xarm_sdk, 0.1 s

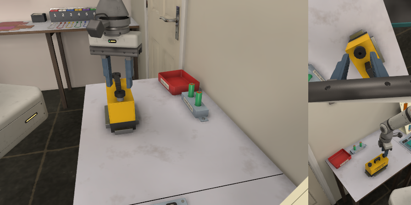R 415 164 961, -1 0 -100, -100 -4 1, 41. Base. Camera 605 -312 1182, -18 86 -49, 98 20 -1
arm.set_servo_cartesian([414.6, 164.4, 961.2, 179.4, -0.2, -87.8])
arm.set_gripper_position(314)
base.move(0.0, 0.0, 0.0)

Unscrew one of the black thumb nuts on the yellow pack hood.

arm.set_servo_cartesian([414.3, 164.7, 941.1, 179.4, -0.2, -87.8])
base.move(-0.2, 0.0, 0.0)
